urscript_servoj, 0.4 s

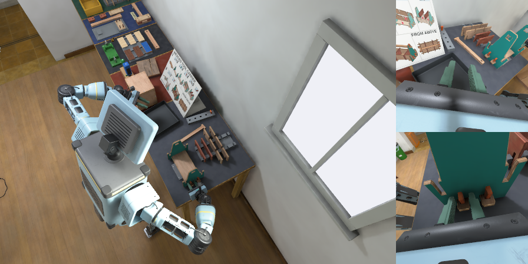R joints 79 70 -109 109 -27 26 -109, 353 -217 55, 14 84 -53, 99 -16 0, 30. L joints 60 98 -67 117 -26 27 -81, 421 367 237, 56 -68 -47, -77 -64 0, 30. Torso joints 486. Base. Camera 32 -696 1791, 30 38 -87, 78 -62 0
servoj([1.3720, 1.2293, -1.8938, 1.9093, -0.4630, 0.4567, -1.8966]) # right
rq_move(186) # right
servoj([1.0544, 1.7020, -1.1615, 2.0438, -0.4543, 0.4699, -1.4112]) # left
rq_move(185) # left
set_torso([0.486])
set_base([0.000, 0.000, 0.0000])

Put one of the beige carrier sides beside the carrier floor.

servoj([1.4752, 1.3106, -1.9069, 1.9411, -0.5355, 0.5314, -1.7787]) # right
servoj([1.0534, 1.6996, -1.1615, 2.0414, -0.4557, 0.4707, -1.4103]) # left
set_base([0.000, 0.000, 0.0002])
